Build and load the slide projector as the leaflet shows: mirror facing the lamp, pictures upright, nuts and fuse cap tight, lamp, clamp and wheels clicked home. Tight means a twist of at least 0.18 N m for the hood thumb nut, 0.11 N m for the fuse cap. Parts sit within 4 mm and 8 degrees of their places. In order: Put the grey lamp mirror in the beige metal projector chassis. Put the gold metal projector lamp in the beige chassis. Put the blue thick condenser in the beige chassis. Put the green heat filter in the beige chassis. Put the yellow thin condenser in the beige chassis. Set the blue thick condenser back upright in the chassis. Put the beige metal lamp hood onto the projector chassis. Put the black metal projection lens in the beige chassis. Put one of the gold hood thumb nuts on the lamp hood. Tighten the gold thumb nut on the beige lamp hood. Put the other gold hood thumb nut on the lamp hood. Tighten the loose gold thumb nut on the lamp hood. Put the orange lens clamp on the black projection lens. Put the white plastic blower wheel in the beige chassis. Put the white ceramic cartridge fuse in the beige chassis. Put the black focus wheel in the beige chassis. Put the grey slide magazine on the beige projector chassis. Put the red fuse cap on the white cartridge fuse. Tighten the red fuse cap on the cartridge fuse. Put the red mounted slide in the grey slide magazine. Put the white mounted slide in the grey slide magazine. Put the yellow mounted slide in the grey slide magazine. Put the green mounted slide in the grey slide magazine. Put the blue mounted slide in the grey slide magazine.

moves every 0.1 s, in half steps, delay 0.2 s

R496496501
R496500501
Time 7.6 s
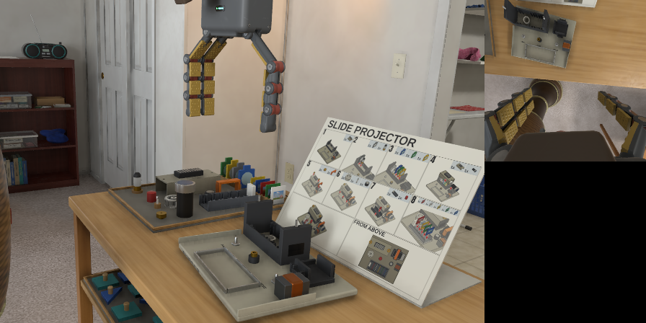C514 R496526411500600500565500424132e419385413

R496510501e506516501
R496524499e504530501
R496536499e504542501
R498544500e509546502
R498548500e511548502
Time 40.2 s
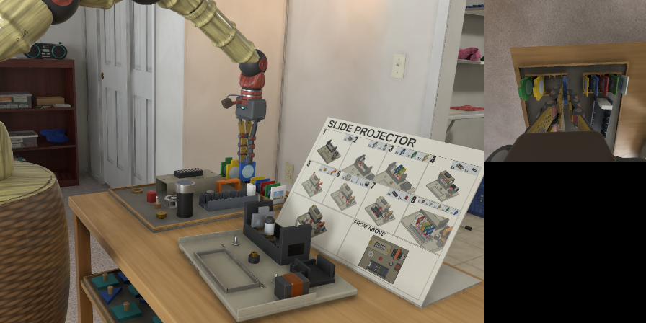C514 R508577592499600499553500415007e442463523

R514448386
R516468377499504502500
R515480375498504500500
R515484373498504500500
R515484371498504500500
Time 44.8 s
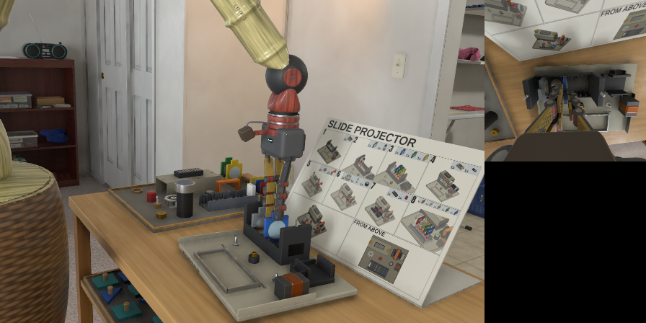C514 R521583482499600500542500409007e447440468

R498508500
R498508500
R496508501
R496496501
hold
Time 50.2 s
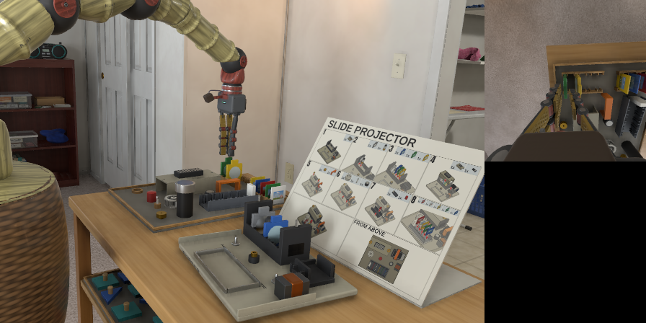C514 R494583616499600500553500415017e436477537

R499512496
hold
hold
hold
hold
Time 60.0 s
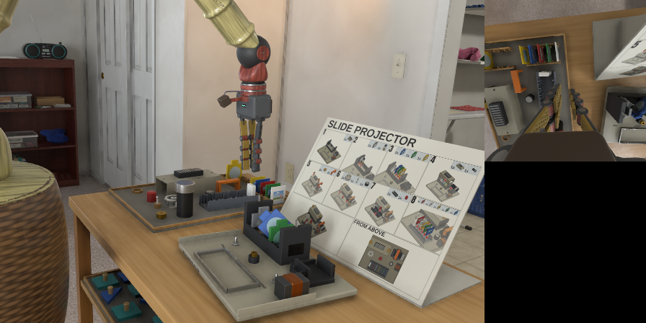C514 R509573550505600503549500413017e436442500

R473504621505496497500
R475502621503496495500
R475504621503496495500
R474506617
R478506608504498499500
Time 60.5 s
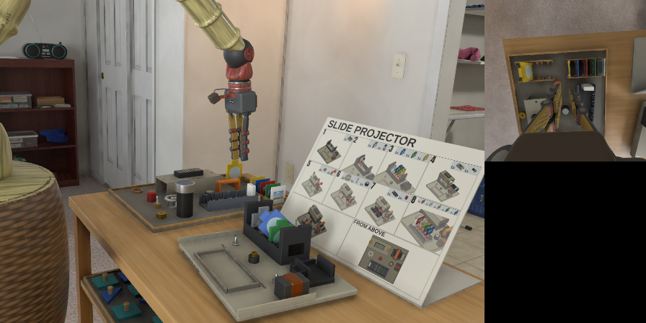C514 R502575584508600504552499415017e434452518

R483512584504498499500
R487518557503498497500
R494514528
hold
R499496496
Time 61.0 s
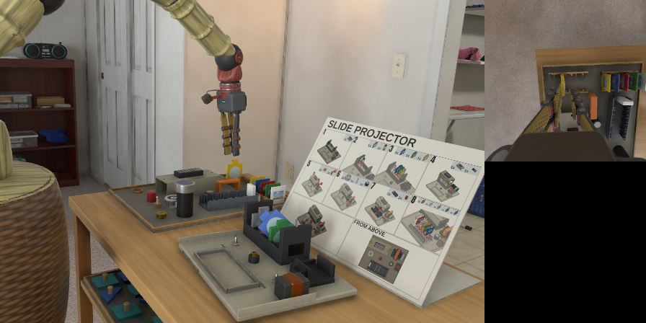C514 R497579608510599505554499416017e433463529

hold
hold
hold
R501498496
R501496494
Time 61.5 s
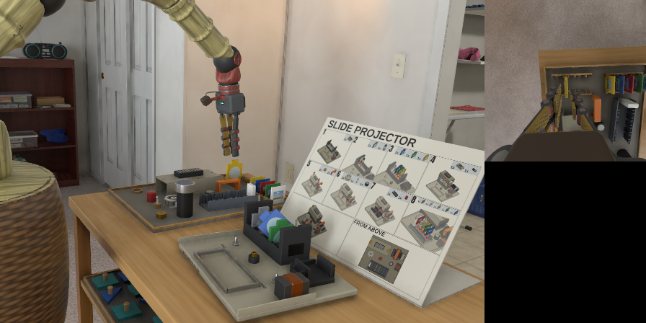C514 R497580609510599506554500416017e432463529

R501496494
hold
hold
R503512497500500502500
R508528498500502502500
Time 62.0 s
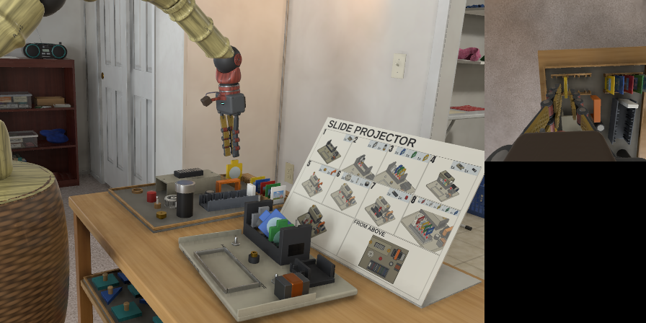C514 R497580608510599506554500416017e433463529

R505536497
R501528498500500500483
R499514496
hold
hold
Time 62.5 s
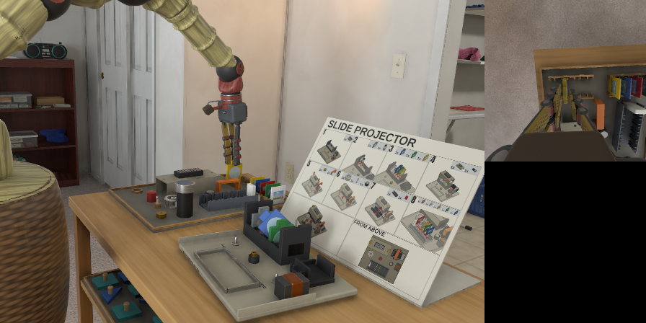C514 R498587608509599506553500415017e435468531

hold
R500496498
hold
hold
R499492496
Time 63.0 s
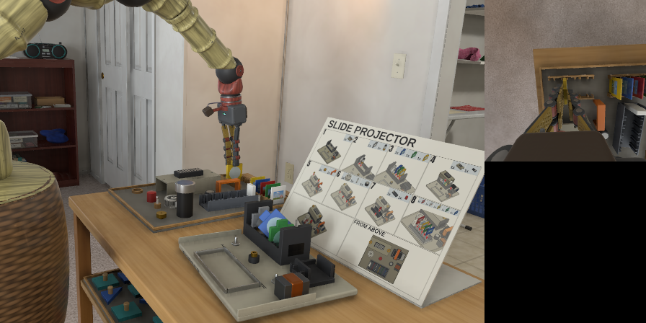C514 R498588608509599506553500415007e435468531

R499470494
R501444487
R511430450
R518436409500502500500
R524452383500504502500
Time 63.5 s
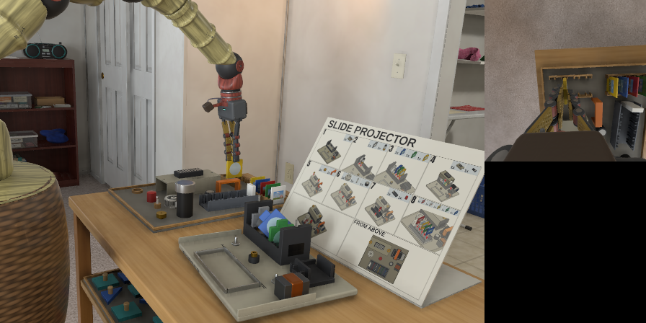C514 R499580607509599506553500415007e433461526

R524466377
R524476377498504500500
R524478377
R524476377498502500500
R524476375499504502500
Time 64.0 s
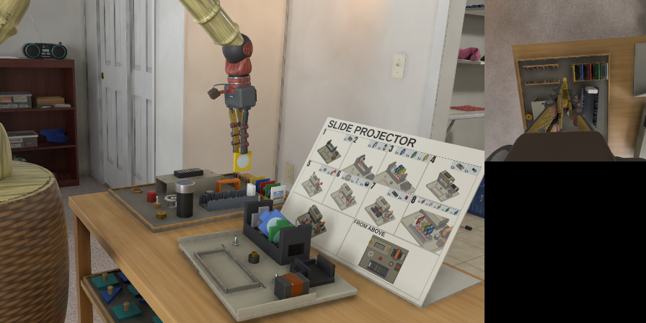C514 R504571579509599507551501414007e433447511

R526474375498504500500
R526476375498504500500
R524474377498504500500
R524474377498504500500
R526476375498504500500
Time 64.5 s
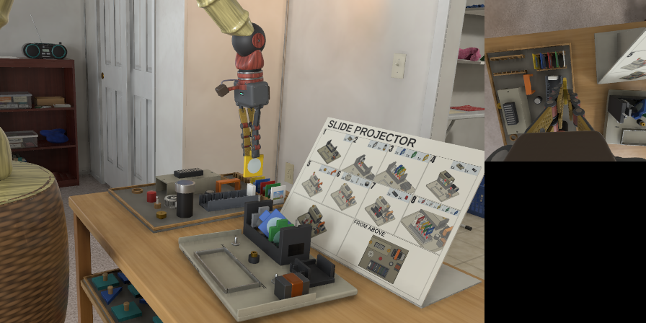C514 R512565542509599507548502412007e432434489

R526476375498504500500
R524476377498504500500
R524476377
R524478375498504499500
R524482375
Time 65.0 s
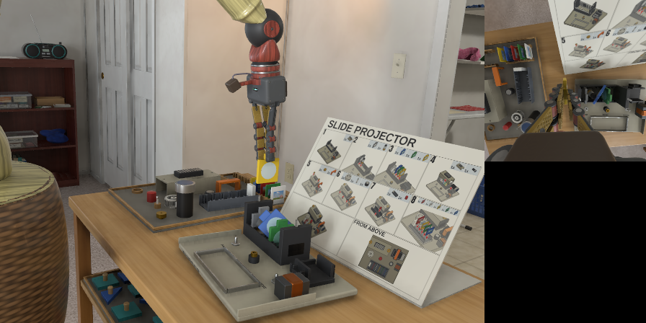C514 R518559509509599507545502411007e431429473

R522496378
R524514383496504501500
R518548409
R510574440498502499500
R504576472
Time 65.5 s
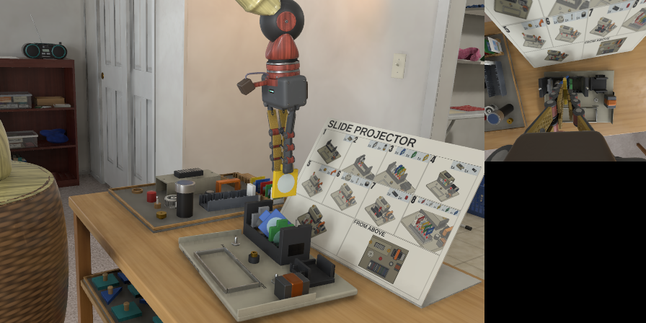C514 R525559476509599506543501410007e435430461

R499558494
R496532501
hold
hold
hold
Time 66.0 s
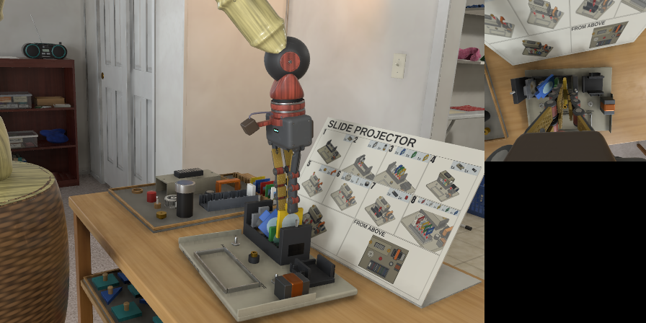C514 R526575471510599505542500409007e441436460

hold
hold
R497496503
hold
hold
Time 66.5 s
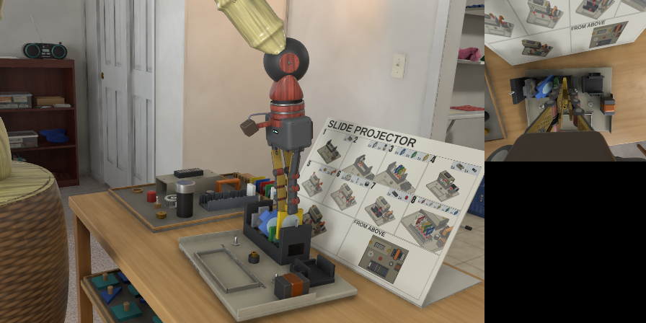C514 R526575471510599505542500409007e441436460

hold
R496498501
R494500501500502498500
R492504502
R494506501
R498508500
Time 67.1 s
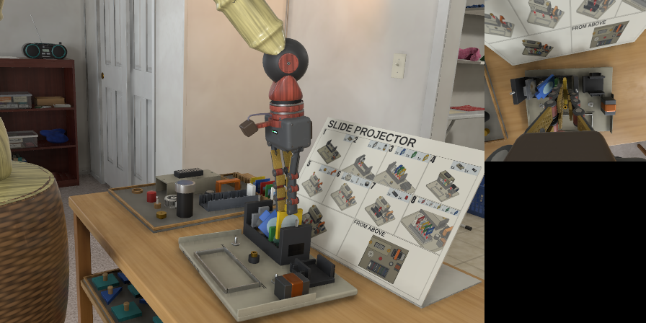C514 R526575471510599505542500409007e441436461

R498508500
R498508500
R496506501500500498500
R496506501
R496508501
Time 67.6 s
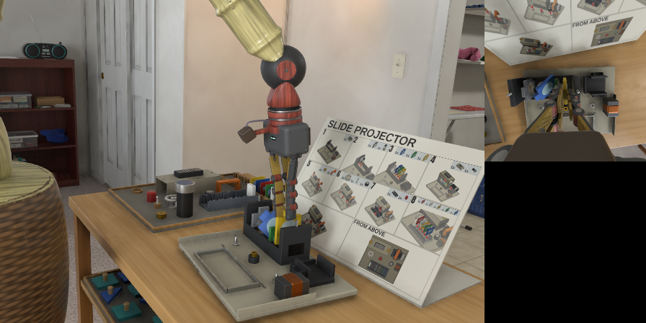C514 R526578471511599504542500409007e442437461

R498508500
R498508500
R496506501
R496506501
R496508501
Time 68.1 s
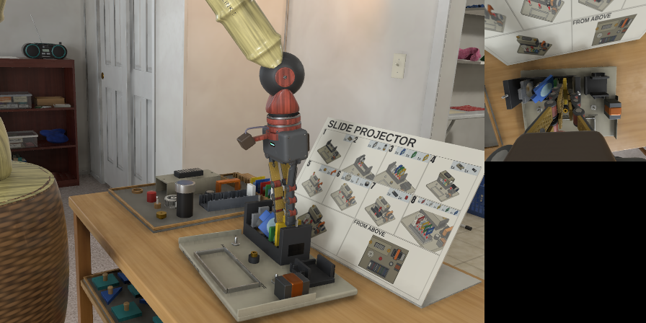C514 R525582471511599504542499409007e444439461

R496510501
R496508501
R496508501
R496508501
R496508501
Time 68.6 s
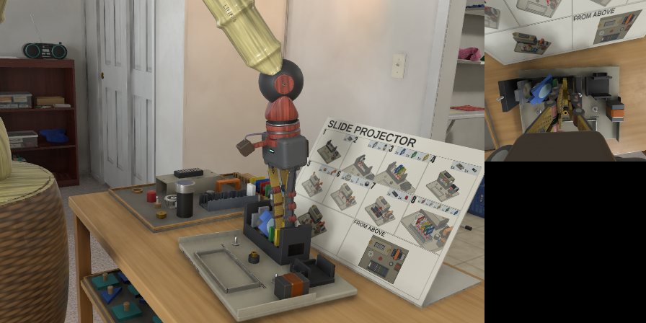C514 R525585471511599504542499409007e445440461

R498496500
hold
hold
hold
R496496501
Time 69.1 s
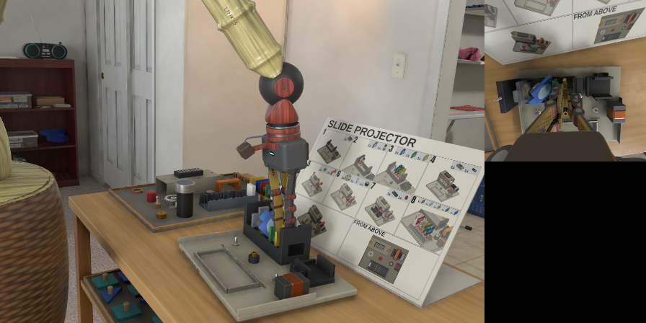C514 R525585471511599504542499409007e446441461

hold
R496496501500500500510
R496496501500500500505
hold
hold
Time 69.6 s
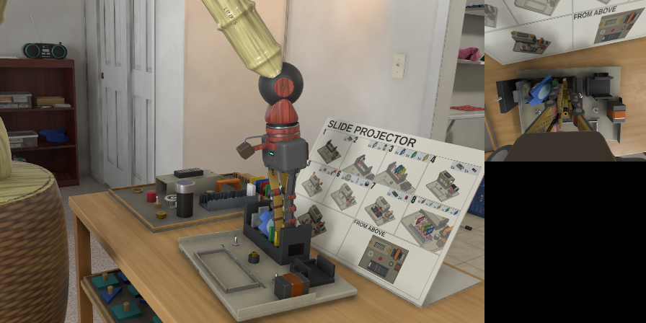C514 R525585471511599504542499409007e445440461

hold
hold
hold
R498492499
R500486498
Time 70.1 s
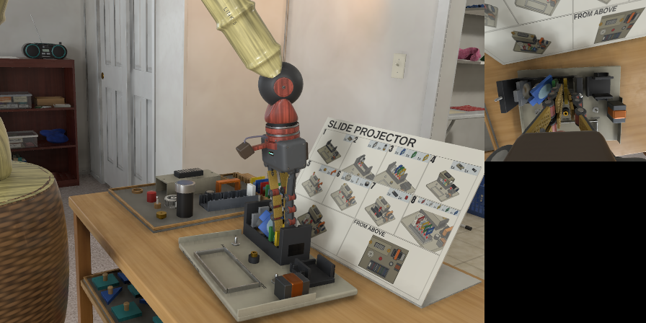C514 R525585471511599504542499409012e445440461

R500472498
R498460499
R496454501
R495456503500502500500
R490460517493508496500
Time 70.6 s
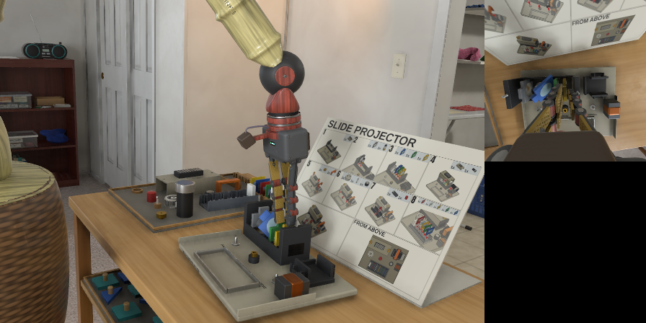C514 R525578471511599504542499409012e442437461

R481470531485514489500
R477482540479518482500
R475492543476522477500
R477498542476524475500
R479500540477524475500
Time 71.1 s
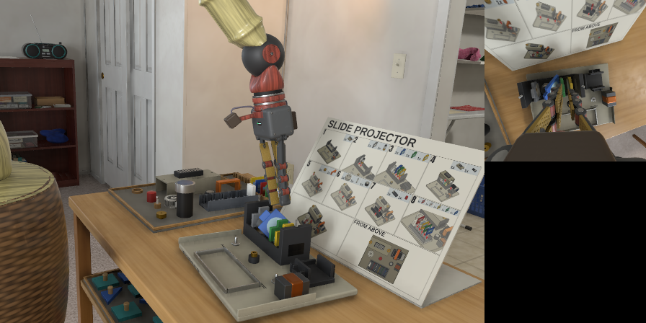C514 R521572479523597488527482406012e433432469

R479500540479524472500
R476502539479524472500
R478510536484520475500
R481516531487514480500
R487510515493508487500
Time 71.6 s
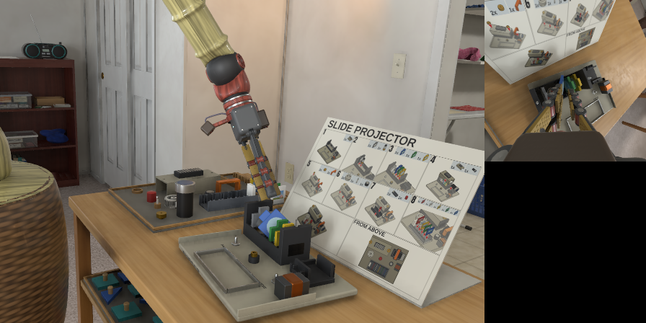C514 R516574490540584463500460408012e426438482

R497502503
hold
hold
R498498499
hold
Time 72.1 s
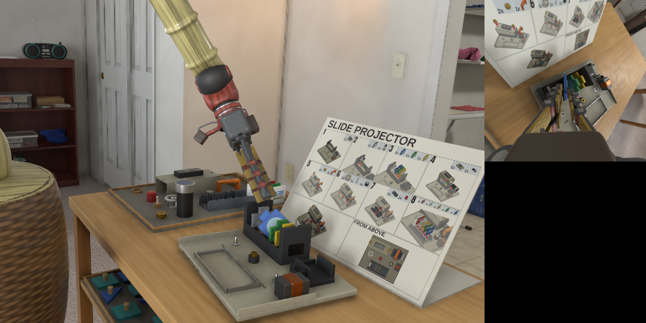C514 R515575492543580459494457410012e425441485

R498498499
R497498497
hold
R497498497
hold
hold
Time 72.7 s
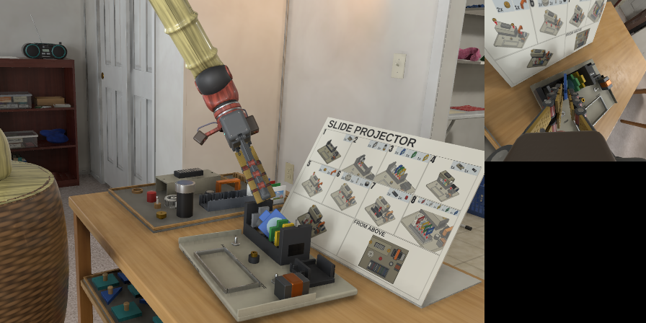C514 R514576492543580459494457410012e425441484

R500498498
R500502498500502500500
R499506496500504498500
R499508494
R499508494
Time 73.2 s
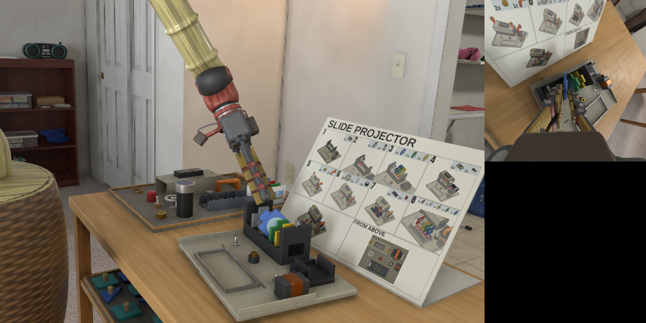C514 R514577491543580458493457410012e426442485

R499506494500500500500
R498506492
R498508492
R499508494
R497508495
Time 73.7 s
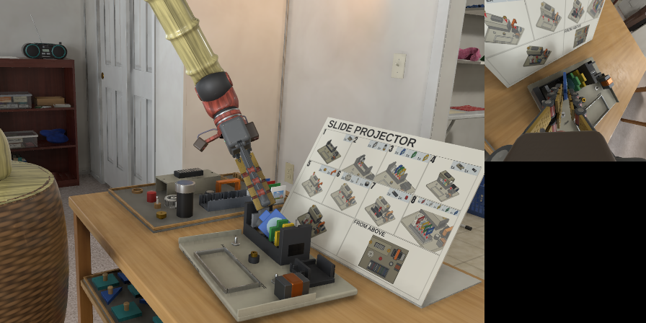C514 R514580490543580458492457410012e427443485

R497506495
R498508492
R501508494
R499508494
R497504495
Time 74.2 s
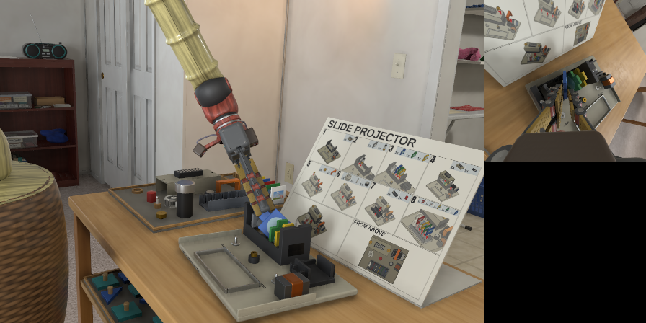C514 R514583489543580458493457410012e428445485

hold
hold
hold
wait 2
R500496498
R501496498
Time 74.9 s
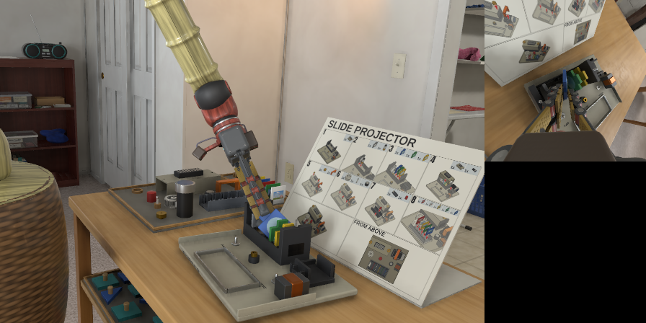C514 R514583488543580458493457410012e429445485

hold
hold
R498496499
R498496499500500500488
hold
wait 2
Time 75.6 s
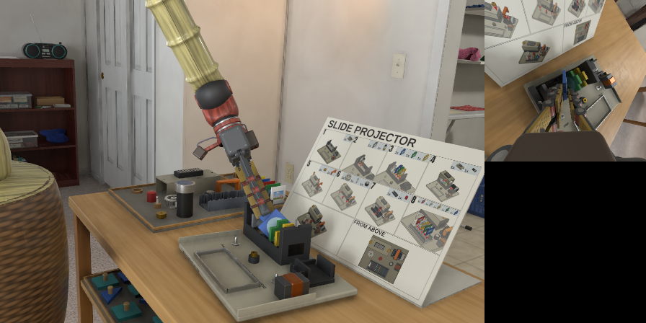C514 R514583488543580458493457410012e429445485

hold
hold
hold
hold
R498494499
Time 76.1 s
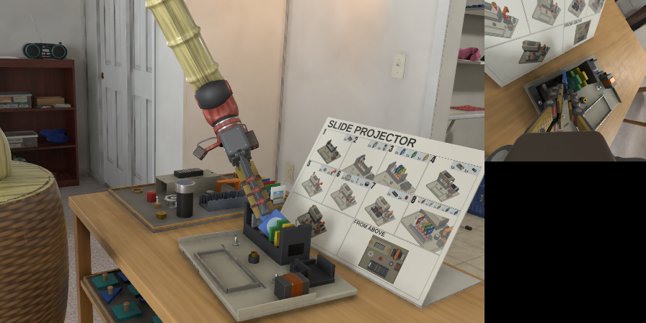C514 R515583488543580458493457410007e429445485

R499480506
R500462516
R501452520
R501450520
R501452520
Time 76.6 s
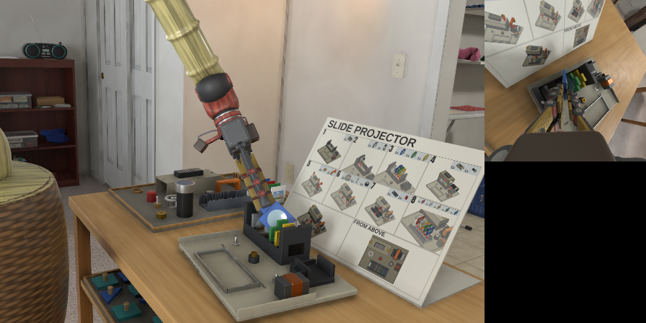C514 R515577491543580458493457410007e426442485

R504454516500500502500
R510466500502496516500
R517480484504492534500
R519492475506490544500
R517500475507490546500
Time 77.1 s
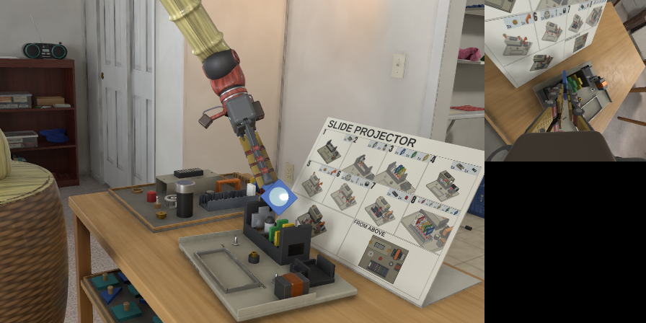C514 R516567493534585460501457410007e427437483

R513502478509488545500
R510502481513488544500
R508500482515488544500
R508502482515486544500
R510506481516486543500
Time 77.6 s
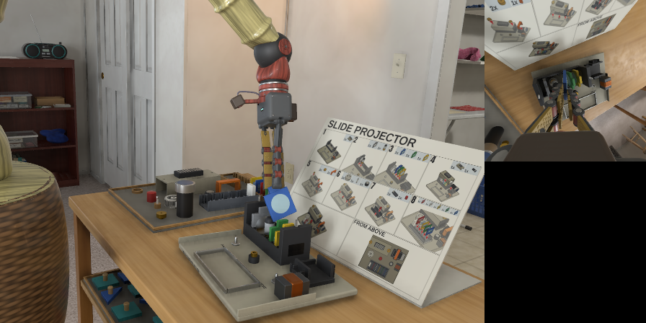C514 R520568488498596471527473408007e442440479

R512508481518488541500
R510512481516490533500
R506518484514492525500
R502512489507496513500
hold
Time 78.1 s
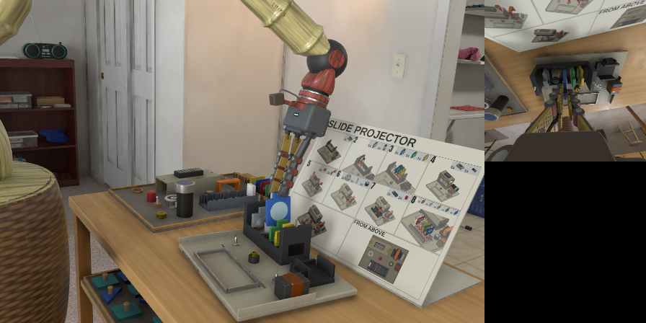C514 R524572483468593484542499409007e458452474

hold
hold
hold
hold
R498498500500500502500
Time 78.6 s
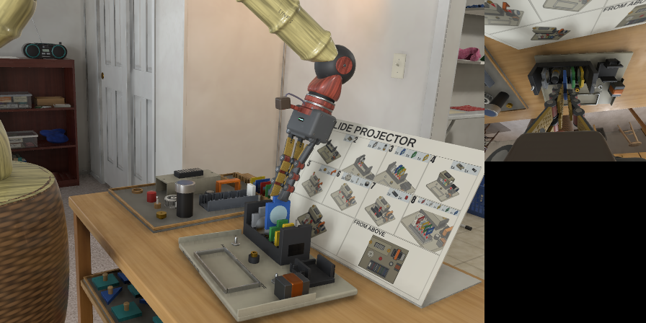C514 R524572483467593484542500409007e459453474

R494500501501500506500
R494504501501500506500
R496506501501500504500
R496506501
R496508501
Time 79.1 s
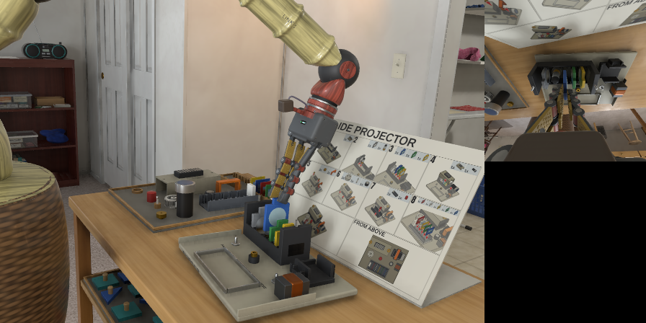C514 R524574483463592485542502409007e461455474

R496506501
R496506501
R498508500
R496496501
R496496499
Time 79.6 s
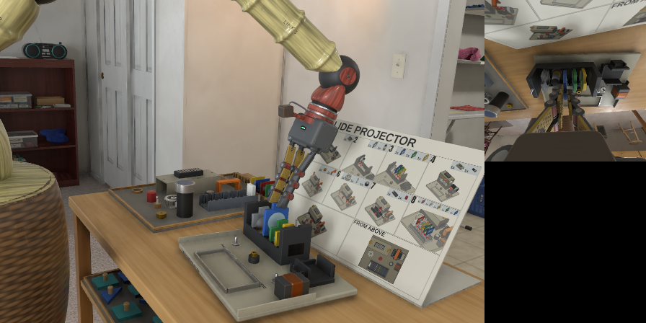C514 R524576483462591485542503409007e462457474

hold
hold
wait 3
R496496501
R497498503
hold
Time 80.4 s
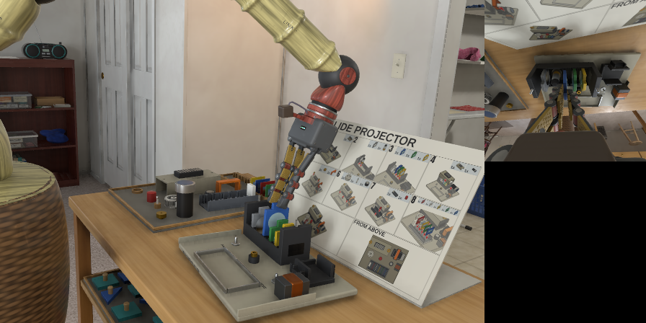C514 R524576483463592485542503409007e462456474

R496498501
R496498499500500500500
hold
R495498497
R497498497
R498498499
R498498500
hold
